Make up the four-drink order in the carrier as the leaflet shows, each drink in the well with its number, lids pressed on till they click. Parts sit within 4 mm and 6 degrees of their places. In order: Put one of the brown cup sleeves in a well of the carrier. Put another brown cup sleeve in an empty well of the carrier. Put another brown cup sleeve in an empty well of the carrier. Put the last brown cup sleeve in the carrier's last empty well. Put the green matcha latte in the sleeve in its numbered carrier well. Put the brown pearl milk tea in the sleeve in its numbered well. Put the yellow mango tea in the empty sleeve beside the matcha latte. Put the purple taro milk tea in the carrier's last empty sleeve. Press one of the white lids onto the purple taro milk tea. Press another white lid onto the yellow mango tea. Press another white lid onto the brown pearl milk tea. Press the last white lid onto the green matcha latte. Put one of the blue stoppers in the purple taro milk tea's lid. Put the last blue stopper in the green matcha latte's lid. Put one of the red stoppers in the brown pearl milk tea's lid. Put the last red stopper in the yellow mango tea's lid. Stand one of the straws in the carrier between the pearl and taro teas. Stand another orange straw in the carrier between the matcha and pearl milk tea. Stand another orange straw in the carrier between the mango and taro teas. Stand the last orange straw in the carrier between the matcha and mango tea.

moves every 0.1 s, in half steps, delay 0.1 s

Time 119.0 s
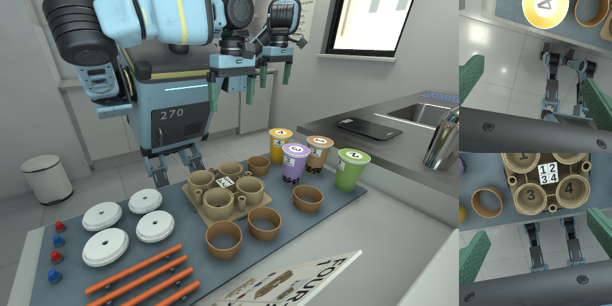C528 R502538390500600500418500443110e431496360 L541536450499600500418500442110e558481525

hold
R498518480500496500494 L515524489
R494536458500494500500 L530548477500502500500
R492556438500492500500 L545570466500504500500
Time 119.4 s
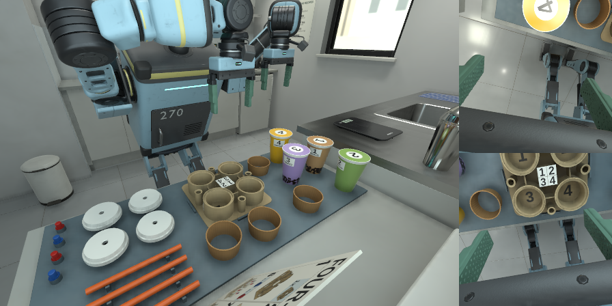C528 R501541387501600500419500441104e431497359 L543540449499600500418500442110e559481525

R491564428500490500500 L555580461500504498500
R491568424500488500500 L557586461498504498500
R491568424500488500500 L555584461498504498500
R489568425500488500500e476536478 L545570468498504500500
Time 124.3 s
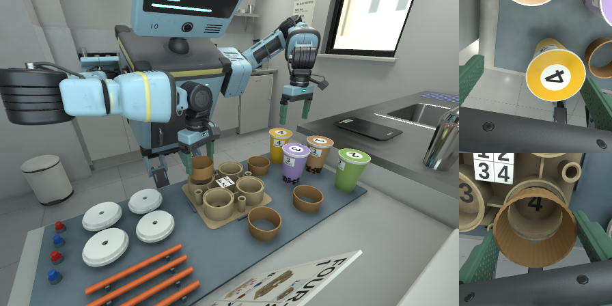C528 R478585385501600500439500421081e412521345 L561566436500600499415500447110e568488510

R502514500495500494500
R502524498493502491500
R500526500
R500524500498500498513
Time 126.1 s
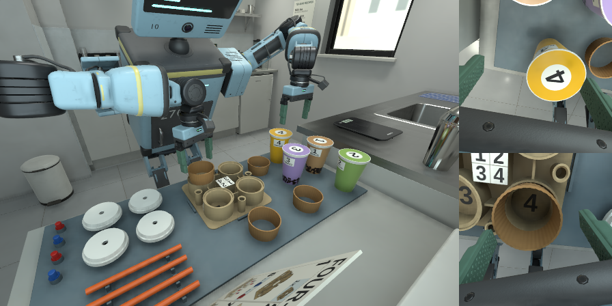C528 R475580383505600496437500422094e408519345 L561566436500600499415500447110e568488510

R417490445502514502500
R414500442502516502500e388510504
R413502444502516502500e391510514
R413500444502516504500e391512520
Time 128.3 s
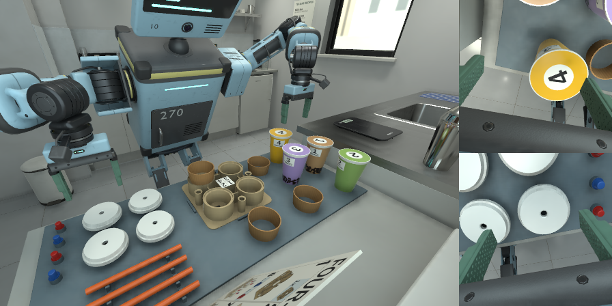C528 R420578347501600500415500447094e343529361 L562565438500600499417499444110e568489513

L520492520496488500500e493502531
L522492522496486500500
L522492526496484502500
L525492528494482503500e498520542
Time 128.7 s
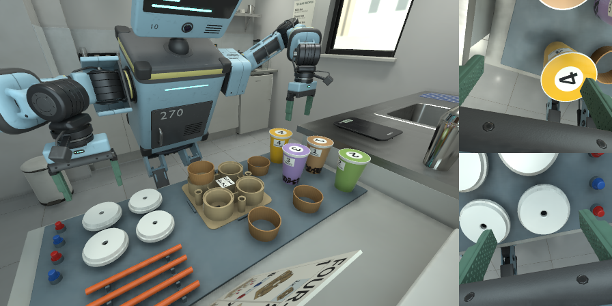C528 R420578347501600500415500447094e344529361 L566564442500600496422498437110e567490519

L523494528494482505500e496520545
L521496530494482505500e496526545
L519500530493480507500e496532547
L517502529491480509500e496536547
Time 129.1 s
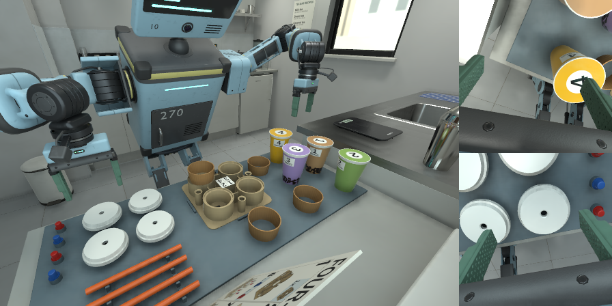C528 R420578347501600500415500447094e343529361 L571562448498600492432492427110e567496529

L512504525493482511500e500544542
L508508523493484511500e501550538
L504512518491484513500
L499514512491486513500
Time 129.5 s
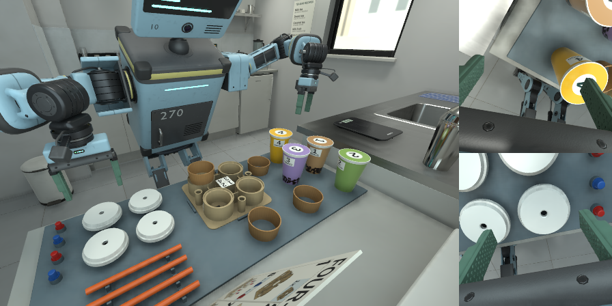C528 R420578347501600500415500447094e343529361 L574563453493599486442484420110e567505538

L495518507491488515500e504558522
L490518499491490515500e507564513
L485518491491492517500e511570505
L480518484493496517500e514570497
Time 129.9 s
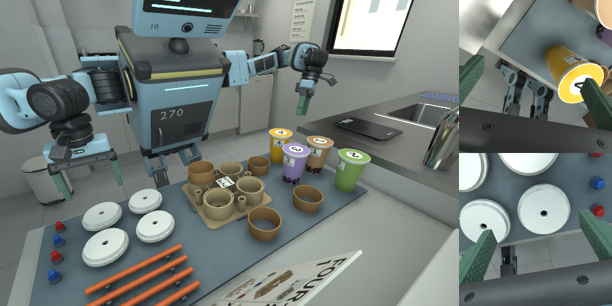C528 R420578347501600500415500447094e343529361 L573566455483596477454471416110e568518543

L474516476493500515500e519566484
Re500494500 L469514469493502515500e518564474
L464512463495506514500e521560466
L464508457495508512500e520556458
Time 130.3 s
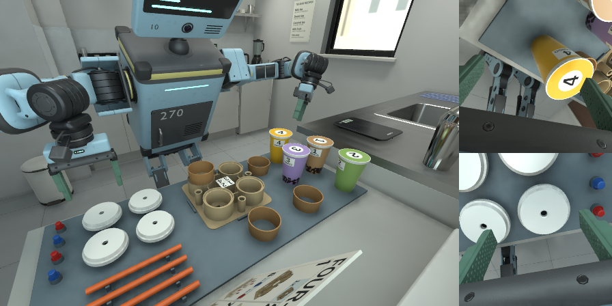C528 R420578347501600500415500447094e343528361 L568570450472592472459462417110e571533541

L460504453497512510500e522550450
L455500452499514508500e523540440
L453496450498514504500e522528434
L451492452500516502500e520520432
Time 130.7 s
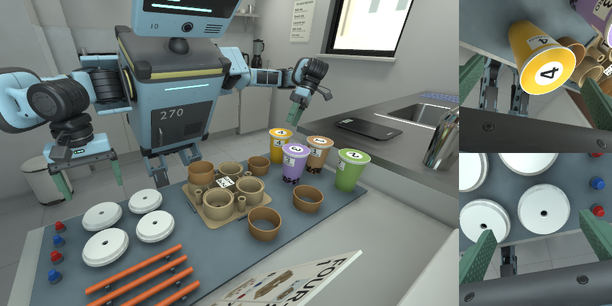C528 R420578347500600500415500447094e343528361 L559571440462588472455456422110e576543530

L452488454502518500500e520510428
L452486456502518498500e517500426
L452486458504518496500e515494426
L454484462503518492500e511488427
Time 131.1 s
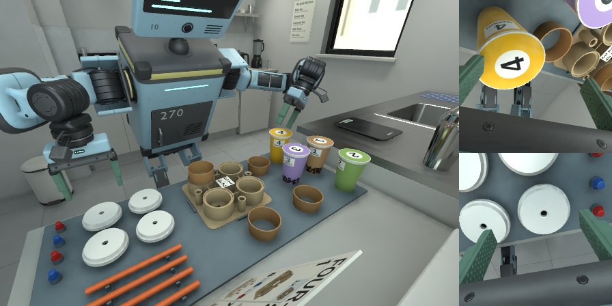C528 R420578347500600500415500447094e344528361 L550569432459589477447457427110e580546514

L457484466505518488500e507482425
L459484472505516486500e503474427
L461482473505514486500e502468434
L466484477505514484500e501464440
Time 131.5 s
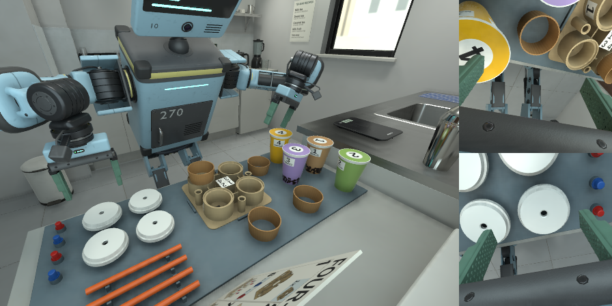C528 R420578347501600500415500447094e343527361 L539565423465593486433465434110e582542498

L470484481505514484500e497460442
L474484484507512483500e495460448
L479484486506510481500e494460452
L481486488504508482500e492458461
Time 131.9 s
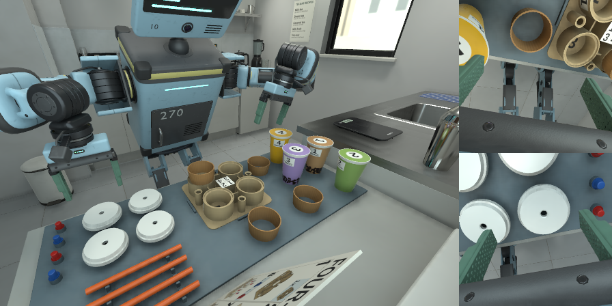C528 R420578347500600500415500447094e343528361 L533562419475597494423477440110e581534486

L483488490502508482500e491462465
L487488493503506484500e489464469
L489490493503506486500e489466473
L493492495503504486500e492468477
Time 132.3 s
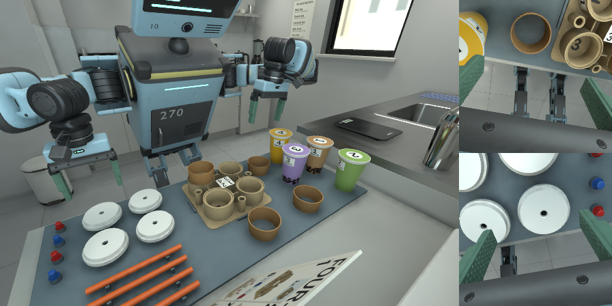C528 R420578347501600500415500447094e343528361 L529559417488599497418489444110e579525478

L494494497503502488500e490474481
L496492496501502490500
L498494498501502492500
L498496498
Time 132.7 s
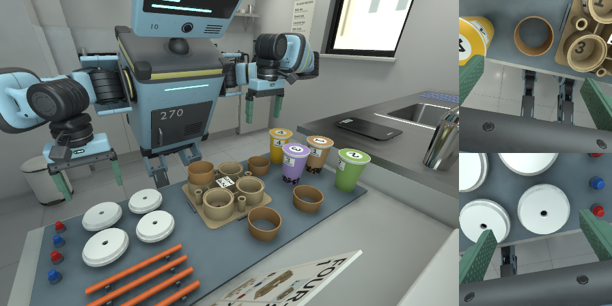C528 R420578347501600500415500447094e343528361 L528558416498600499416498446110e577520473

hold
hold
L500504502500502498494
L497526506e503502506
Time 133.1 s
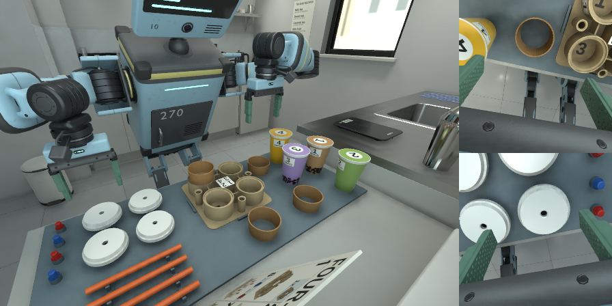C528 R420578347501600500415500447094e343528361 L527557415500600500416499446110e577519472

L493552509e507516505
L495576507
L498592504502500500500
L500598500
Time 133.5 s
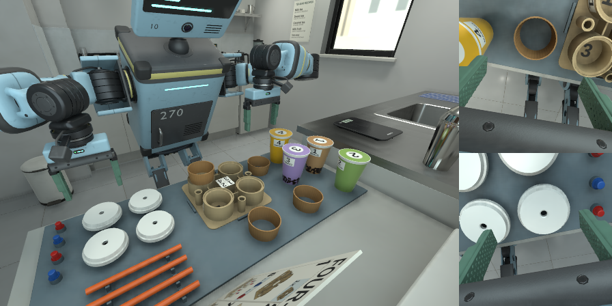C528 R420578347501600500415500447094e343528361 L526565417500600500415500447104e577523473

L500596500
L500582500
L500560500e500524502
L500532500
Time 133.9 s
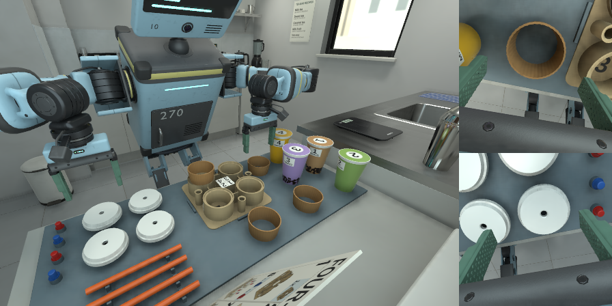C528 R420578347501600500415500447094e343528361 L526587417501600501415501447104e578534473

hold
hold
hold
L502516498
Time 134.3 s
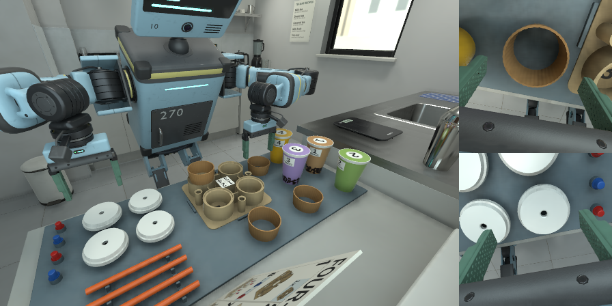C528 R420578347501600500415500447094e343528361 L526591417501600501415501447104e578535473

L504532496
L504542496500500502500
L504540498
L502538498
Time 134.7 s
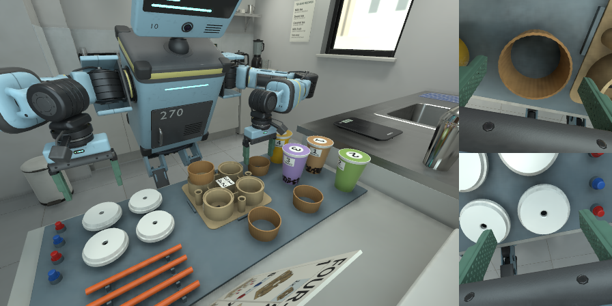C528 R420578347501600500415500447094e343528361 L527598417500600501415500447104e578538473

L502532498
L500520500
hold
hold
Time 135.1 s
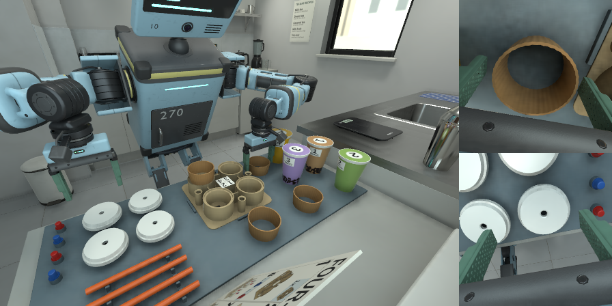C528 R420578347501600500415500447094e343528361 L527604416500600501415500447104e578542473

L500500500500500500471
hold
hold
hold
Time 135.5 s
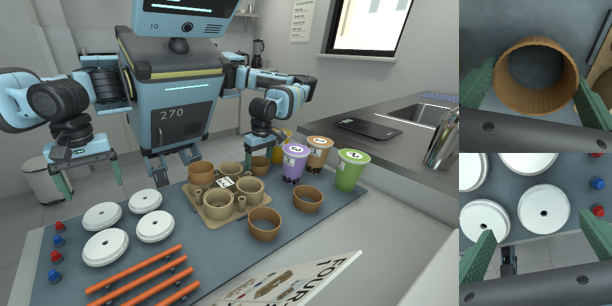C528 R420578347501600500415500447094e343528361 L527604417500600501415500447083e578542474

hold
hold
L498474498
L495446494
L486426481
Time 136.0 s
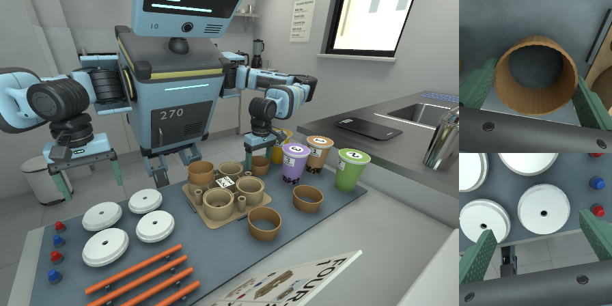C528 R420578347501600500415500447094e343528361 L527603417500600501415500447081e578541473

L475424464
L461440443e474464432
L451464426e460474415
L446482419e452488412
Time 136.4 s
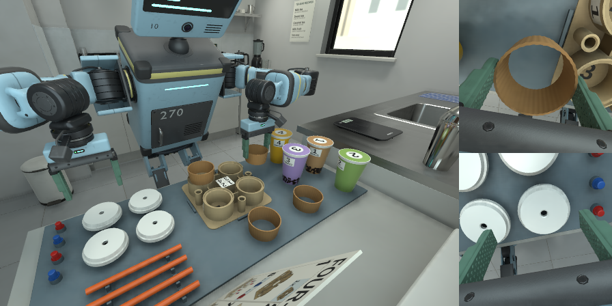C528 R420578347501600500415500447094e343528361 L522587409500600501415500447081e575534464

L444494417e448496418
L442500417
L442502415
L442502415
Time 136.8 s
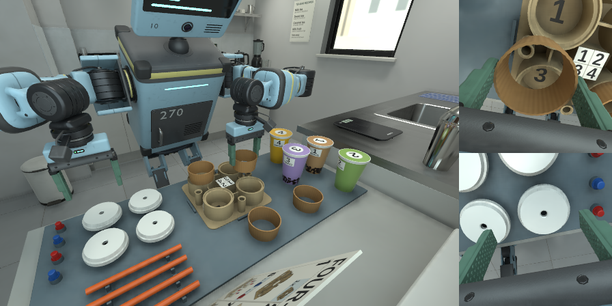C528 R420578347501600500415500447094e344528361 L512585393500600501415501447081e563532446

L444502417
L444502417
L447502421498500502500
L458508438
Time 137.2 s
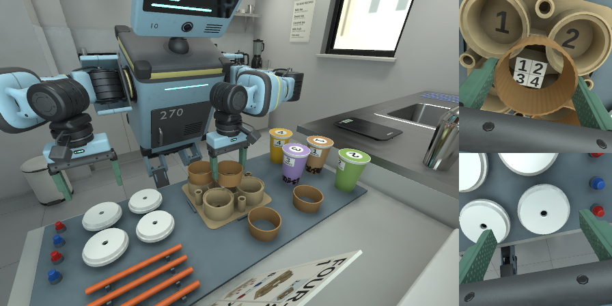C528 R420578347500600500415500447094e344528361 L498585373500600501415501447081e547532431

L474516458
L488514479
L497506492500500500500
hold
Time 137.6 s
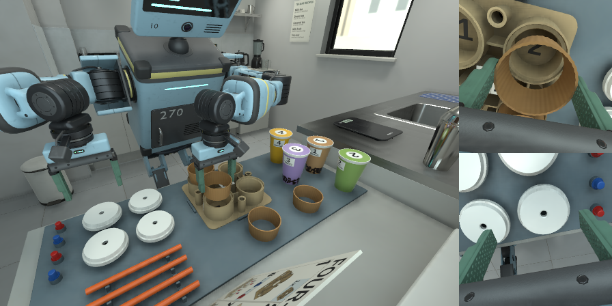C528 R420578347501600500415500447094e343528361 L491587363499600501415500447081e537533425

hold
L504510498500500498500
L510520495502500496500
L508524495502500496500
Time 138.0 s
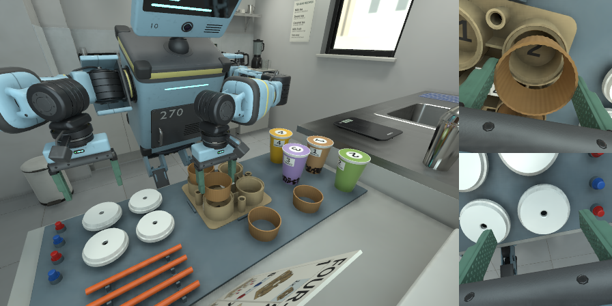C528 R420578347501600500415500447094e343528361 L492588363500600501415500447081e537533425

L502520498500498498514
L498512500
L500506500500500500500
hold
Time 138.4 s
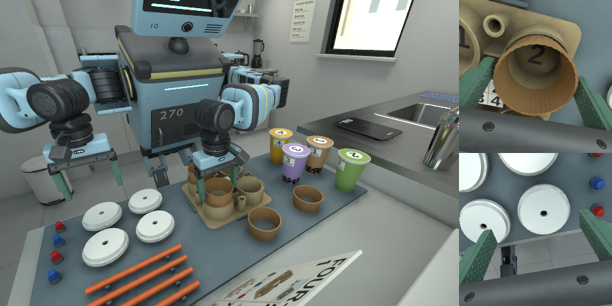C528 R420578347501600500415500447094e343528361 L493592362502600501416502446095e536535424

L500500500
hold
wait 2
L506470501
L518442502500500500509
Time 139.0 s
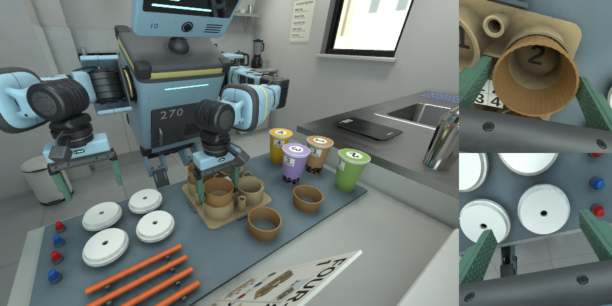C528 R420578347501600500415500447094e343528361 L493592362502600501415502447095e536535424

L551440507
L583462510
L606486512
L610508514500500502500
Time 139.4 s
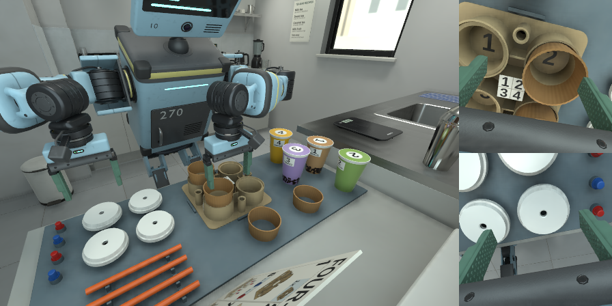C528 R420578347501600500415500447094e343528361 L503581363502600501415502447104e542530428

L610518514
L610520514
L612520514500500500500
L612520516
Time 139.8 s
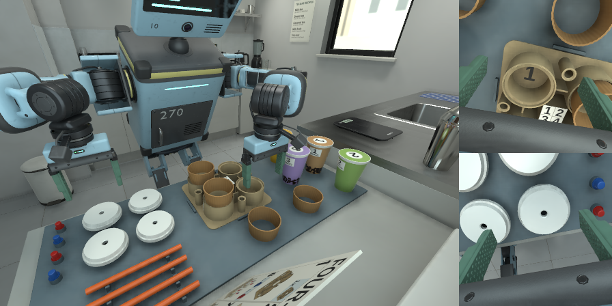C528 R420578347501600500415500447094e343528361 L526584366501600501415501447104e555532437

L610518516
L606520514498500500500
L583524510
L555526507
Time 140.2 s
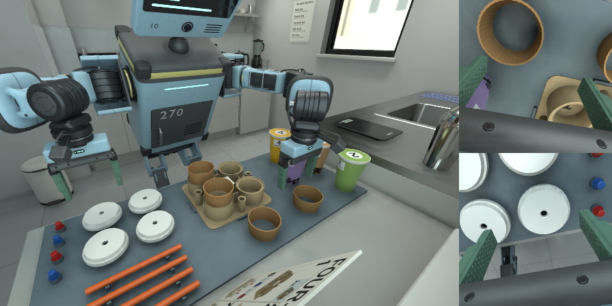C528 R420578347501600500415500447094e343528361 L550588370500600501415501447104e562534445

L526518502500500500500
hold
L500500500
hold
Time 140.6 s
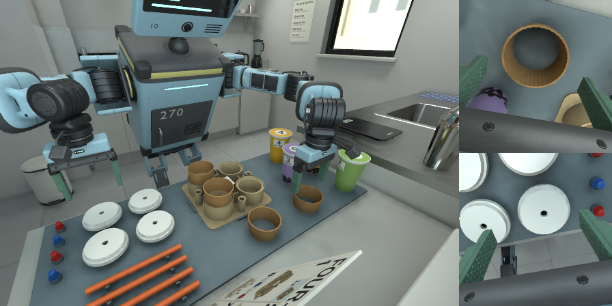C528 R420578347501600500415500447094e343528361 L558592370500600500415500447104e564536447

L500504500
L504522496
L505544493
L504554496
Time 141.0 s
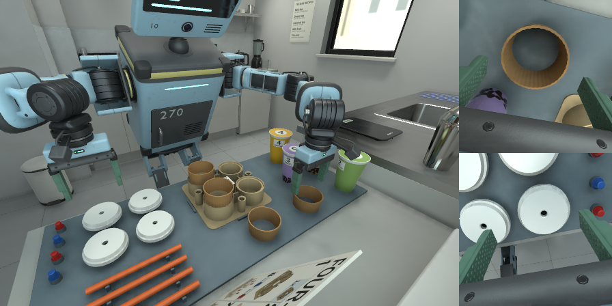C528 R420578347501600500415500447094e343528361 L558594370500600500415500447104e564537447

L502550498
L500528498
L500510500
hold
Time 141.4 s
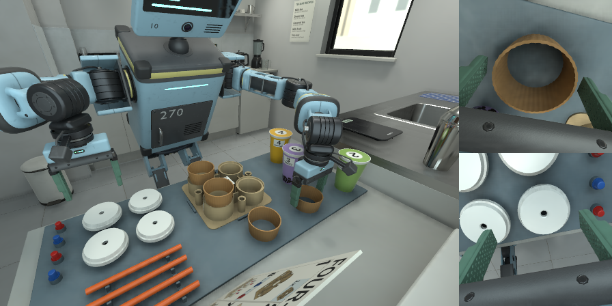C528 R420578347501600500415500447094e343528361 L559603370500600500415500447104e563541446

L500500500500500500472
hold
hold
hold
